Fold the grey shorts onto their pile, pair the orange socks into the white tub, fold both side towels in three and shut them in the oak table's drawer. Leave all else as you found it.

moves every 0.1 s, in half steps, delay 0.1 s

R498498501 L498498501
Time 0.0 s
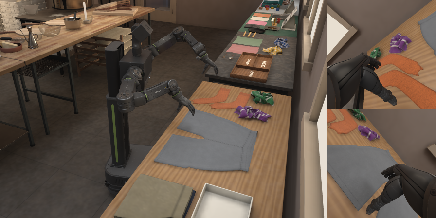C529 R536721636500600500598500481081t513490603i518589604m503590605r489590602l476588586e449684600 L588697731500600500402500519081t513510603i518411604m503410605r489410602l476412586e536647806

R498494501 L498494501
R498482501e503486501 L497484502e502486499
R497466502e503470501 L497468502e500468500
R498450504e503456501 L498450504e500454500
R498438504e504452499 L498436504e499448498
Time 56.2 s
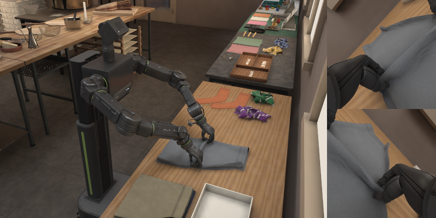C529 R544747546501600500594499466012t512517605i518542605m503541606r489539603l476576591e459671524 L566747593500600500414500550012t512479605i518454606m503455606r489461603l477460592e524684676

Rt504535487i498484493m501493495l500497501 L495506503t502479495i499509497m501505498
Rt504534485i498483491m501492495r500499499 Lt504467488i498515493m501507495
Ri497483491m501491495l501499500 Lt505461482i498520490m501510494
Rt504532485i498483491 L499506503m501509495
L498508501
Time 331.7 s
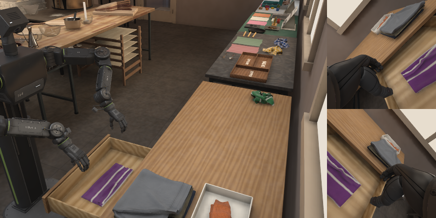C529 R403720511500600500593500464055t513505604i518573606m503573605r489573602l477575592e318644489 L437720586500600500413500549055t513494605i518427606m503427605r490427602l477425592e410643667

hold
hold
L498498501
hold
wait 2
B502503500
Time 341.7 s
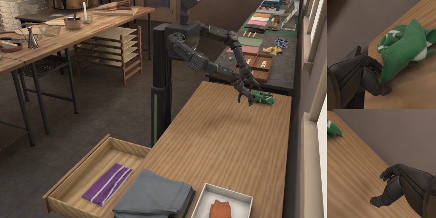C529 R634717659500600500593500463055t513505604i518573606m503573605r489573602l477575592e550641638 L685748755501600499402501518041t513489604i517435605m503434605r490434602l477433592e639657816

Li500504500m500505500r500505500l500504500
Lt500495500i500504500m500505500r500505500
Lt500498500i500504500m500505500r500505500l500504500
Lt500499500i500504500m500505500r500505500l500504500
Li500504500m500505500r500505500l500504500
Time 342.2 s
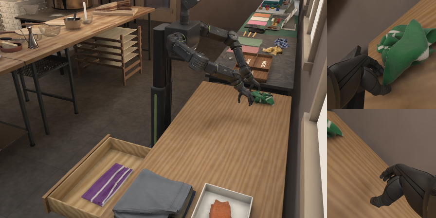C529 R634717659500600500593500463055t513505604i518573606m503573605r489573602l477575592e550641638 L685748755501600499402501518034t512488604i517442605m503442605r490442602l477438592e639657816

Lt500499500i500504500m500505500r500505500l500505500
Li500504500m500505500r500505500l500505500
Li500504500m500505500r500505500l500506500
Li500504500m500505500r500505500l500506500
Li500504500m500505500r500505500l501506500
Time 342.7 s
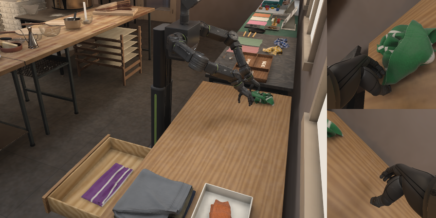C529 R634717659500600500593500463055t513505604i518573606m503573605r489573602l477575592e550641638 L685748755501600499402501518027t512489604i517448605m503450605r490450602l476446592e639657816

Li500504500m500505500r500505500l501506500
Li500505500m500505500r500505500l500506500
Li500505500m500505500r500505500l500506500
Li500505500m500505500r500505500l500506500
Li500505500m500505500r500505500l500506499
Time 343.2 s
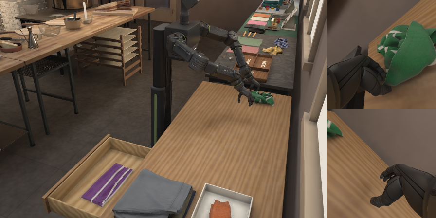C529 R634717659500600500593500463055t513505604i518573606m503573605r489573602l477575592e550641638 L685748755501600499402501518020t512489604i517454606m503458605r490457603l477455592e639657816

Li500506499m500504500
L497504502i500506498
Lt501487499m500502499
Lt502474494i499509496m501504497
Lt503463489i498513494m501507496
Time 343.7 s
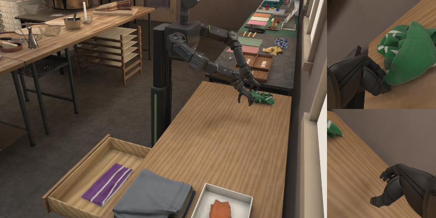C529 R634717659500600500593500463055t513505604i518573606m503573605r489573602l477575592e550641638 L685748755501600499402501518009t512484604i517462604m503463605r490461603l476460591e639657816

Lt503469487i498514493m501507496
Lt503473488i498514492
Lt503472487i497515491
hold
Lt503472487
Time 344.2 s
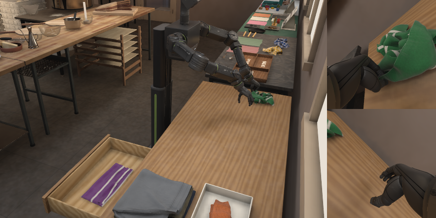C529 R634717659500600500593500463055t513505604i518573606m503573605r489573602l477575592e550641638 L685748756501600499402502518000t513472603i518462604m504465603r490461603l476460591e639658816

L498504501
hold
Lt503472487
L498502501
hold
hold
L498504501
hold
hold
L498502501
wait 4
L495484503501502497500
L493464505500504493500
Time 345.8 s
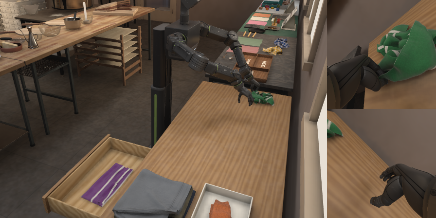C529 R634717659500600500593500463055t513505604i518573606m503573605r489573602l477575592e550641638 L685748755502600499402502518000t513471603i518461604m504465604r490461603l476460591e639658816

L492446506499506491500
L489440505499508491500
L480440509499508491500
L474440511498510489500
L467442513498512489500e492472545
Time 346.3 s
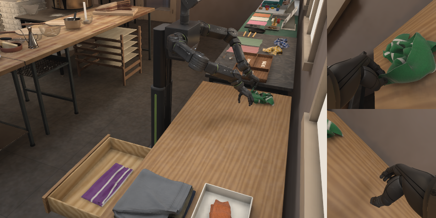C529 R634717659500600500593500463055t513505604i518573606m503573605r489573602l477575592e550641638 L683738757507600499403507522000t513469603i518461605m504465604r490461603l476460591e639653823

L466444514498512489500e491472543
L466444514498512489500e490472541
L466442514496512488500e486476543
L466442514495512489500e483478543
L467446513496510491500
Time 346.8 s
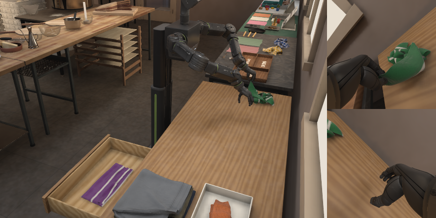C529 R634717659500600500593500463055t513505604i518573606m503573605r489573602l477575592e550641638 L676724760516599495407517531000t513469603i518461605m504465604r490461603l476460591e636647833

L477464509498508494500
L488482504
hold
hold
hold
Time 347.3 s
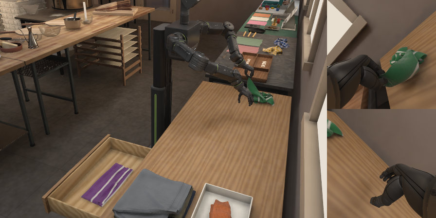C529 R634717659500600500593500463055t513505604i518573606m503573605r489573602l477575592e550641638 L673718761520598493409521535000t513469603i518461605m504465604r490461603l476460591e634644839

hold
hold
R497500507499494498500t500502500i500501500r500497500l500497500 L491476494498502497500
R495500513499488496500t500509500i500498500m500498500 L487454485495504493500
R492500517498484494500t500503500i500499500r500498500l500500499 L484436480496504491500
R494500519499484491500t500505500i500498500l500500499 L482434478495506489500
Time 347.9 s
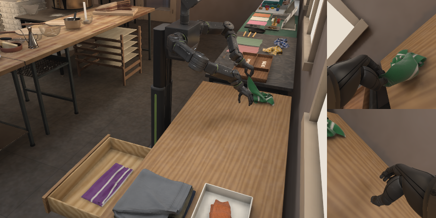C529 R634717660501600500594499467050t513510604i518572606m503572605r489570602l477572592e550641638 L672714759522597491410523536000t513469603i518461605m504465604r490461603l476460591e634644840

R495500518497484492500t500498500i500498500m500498500 L481432476495506489500
R495502518497482492500m500499500l500499500 L481434476495506489500e503478501
R494502519497482492500 L481434476495506489500
R494502519499482491500 L481434476495506489500
R494502519499482491500 L482436471495506489500
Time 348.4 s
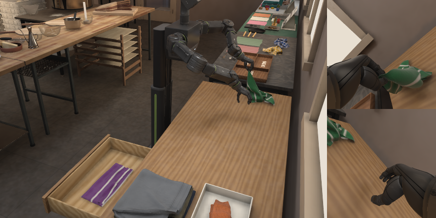C529 R634718664507600498598493480048t513509604i517570606m503570605r489570602l477572591e547643637 L668699754529595487413532539000t513469603i518461605m504465604r490461603l476460591e634640841

R493502522500482493500 L484438463495506489500
R494504523502482492500 L487440456495506489500
R495504525500482490500 L487440453493506490500
R495504525500482490500 L485440454494506492500e518480466
R495504525500480490500 L485440454494506492500e516476467
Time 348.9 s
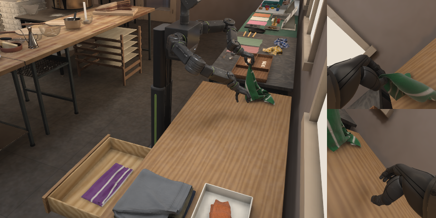C529 R633718669514599499599486493049t513509604i517570606m503570605r489570602l477572591e545645636 L666686745536592482418540541000t513469603i518461605m504465604r490461603l476460591e636637837

R495504525500480490500 L487440456495506489500e516476463
R494504523500480490500 L487440456495506489500e515478468
R493504525500482490500 L485440454495506489500e514480464
R494504523500482490500 L485440454493506490500e513478462
R495504525500482490500 L485440454493506490500
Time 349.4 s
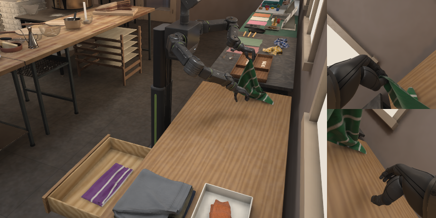C529 R633719673520598502598480506049t513509604i517570606m503570605r489570602l477572591e543647636 L663674736541588477423547543000t513469603i518461605m504465604r490461603l476460591e639631830

R496504522500482490500 L486442459493506490500
R495502518 L490460471
R497500509501494497500
hold
L498498501499500498500
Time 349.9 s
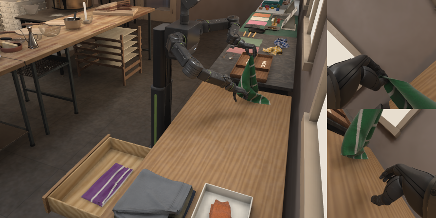C529 R632720677525597504595474517049t513509604i517570606m503570605r489570602l477572591e542650636 L661664728545585473427553543000t513469603i518461605m504465604r490461603l476460591e641628824

hold
hold
hold
hold
hold
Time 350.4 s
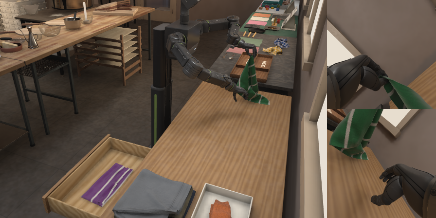C529 R632720678525597505595474517049t513509604i517570606m503570605r489570602l477572591e542649636 L661664728545585472427553543000t513469603i518461605m504465604r490461603l476460591e641628824

hold
hold
hold
hold
hold
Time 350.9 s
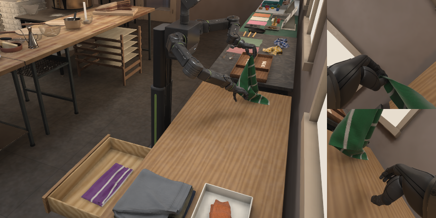C529 R632720678525597505595474517049t513509604i517570606m503570605r489570602l477572591e542649636 L661664728545585472427553543000t513469603i518461605m504465604r490461603l476460591e641628824

hold
hold
hold
hold
hold
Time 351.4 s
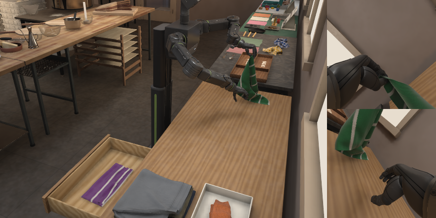C529 R632720678525597505595474517049t513509604i517570606m503570605r489570602l477572591e542649636 L661664728545585472427553543000t513469603i518461605m504465604r490461603l476460591e641628824

hold
hold
hold
hold
hold
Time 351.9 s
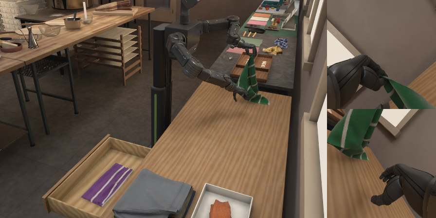C529 R632720678525597505595474517049t513509604i517570606m503570605r489570602l477572591e542649636 L661664728545585472427553543000t513469603i518461605m504465604r490461603l476460591e641628824

hold
hold
hold
hold
hold
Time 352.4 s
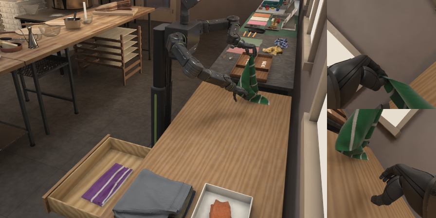C529 R632720678525597505595474517049t513509604i517570606m503570605r489570602l477572591e542649636 L661664728545585472427553543000t513469603i518461605m504465604r490461603l476460591e641628824

hold
hold
hold
hold
hold
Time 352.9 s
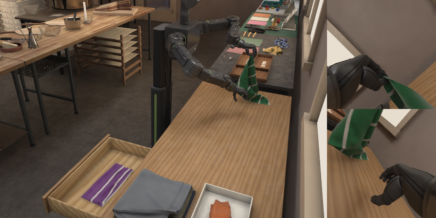C529 R632720678525597505595474517049t513509604i517570606m503570605r489570602l477572591e542649636 L661664728545585472427553543000t513469603i518461605m504465604r490461603l476460591e641628824

hold
hold
hold
hold
hold
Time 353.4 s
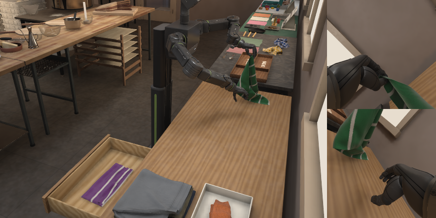C529 R632720678525597505595474517049t513509604i517570606m503570605r489570602l477572591e542649636 L661664728545585472427553543000t513469603i518461605m504465604r490461603l476460591e641628824

hold
hold
hold
hold
hold
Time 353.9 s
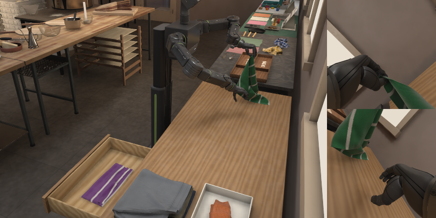C529 R632720678525597505595474517049t513509604i517570606m503570605r489570602l477572591e542649636 L661664728545585472427553543000t513469603i518461605m504465604r490461603l476460591e641628824

hold
hold
hold
hold
hold
hold
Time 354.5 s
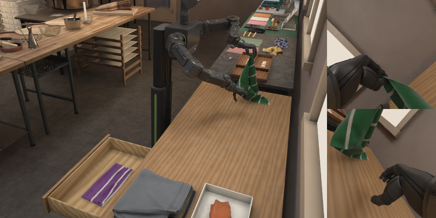C529 R632720678525597505595474517049t513509604i517570606m503570605r489570602l477572591e542649636 L661664728545585472427553543000t513469603i518461605m504465604r490461603l476460591e641628824

hold
hold
hold
hold
R493498483506504501500 L494498487502502499500
R487498467514510503500 L491498472503504501500
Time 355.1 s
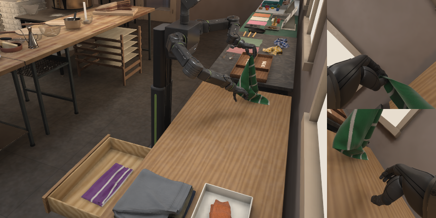C529 R632720678525597505595474517049t513509604i517570606m503570605r489570602l477572591e542649636 L661664728545585472427553543000t513469603i518461605m504465604r490461603l476460591e641628824

R485498454519514504500 L487500460501506502500
R483498451521516505500 L485500457501508502500
R483496451521516505500 L485500457e509496460
R483496451519516504500 L486498459500506500500e507490457
R484496453519516504500 L486498459500506500500e505492455
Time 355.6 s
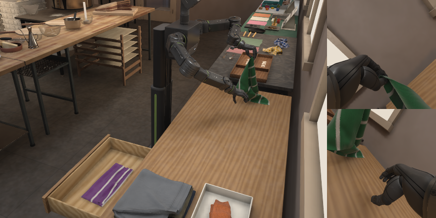C529 R630720669523596514597476504049t513509604i517570606m503570605r489570602l477572591e537648634 L659664720543585472428552547000t513469603i518461604m504465604r490461603l476460591e642628817

R484498453521516505500 L486498459501508502500
R484496453521516505500 L488498457501508502500
R484498453521516505500 L488498457501508502500
R484498453519516504500 L488500457500506500500
R484498453519516504500 L486498459500506500500
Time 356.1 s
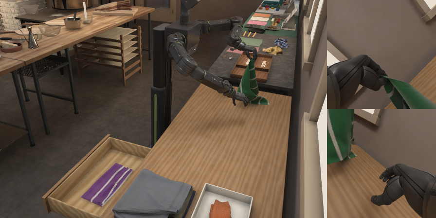C529 R626719659523594527597480489049t513509604i517570606m503570605r489570602l477572591e532644633 L657664710541586470430551551000t513469603i518461604m504465604r490461603l476460591e643627808

R483498454519516506500 L487498460500506500500
R484498455519516506500 L487498460501508502500
R484498460521516502500 L485500457501508502500e499496460
R485500464520516498500 L482502456e498498455
R486502469521516495500 L480500453500506500500e496496452
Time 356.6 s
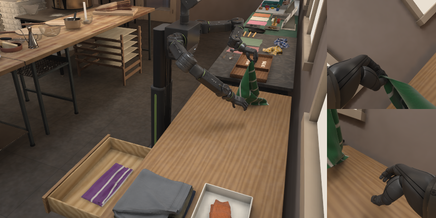C529 R623719648524589538596486475049t513509604i517570606m503570605r489570602l477572591e532638632 L654664700539587469433550555000t513469603i518461604m504465604r490461603l476460591e644627799

R484504470521516495500 L478500454500506500500
R485504471521516495500 L480500453500506500500
R485504471521516495500 L480500453500506500500
R486504473521516495500 L480500453501506502500
R486504473521516495500 L481500455501506502500
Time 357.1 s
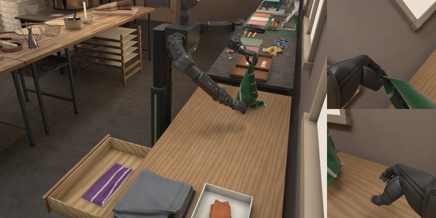C529 R621720641532581549591487461049t513509604i517570606m503570605r489570602l477572591e529640632 L650665689538587468435549558000t513469603i518461604m504465604r490461603l476460591e642627789

R485504471521516495500e488518501 L481500455499506503500e489500456
R485504471521516495500e486520500 L480500453498506501500e488498455
R485504471521516495500e488522501 L478500454500506500500
R485502471521516495500e491518501 L478500454500506500500
R486504473521516495500e489520502 L481500455500506500500
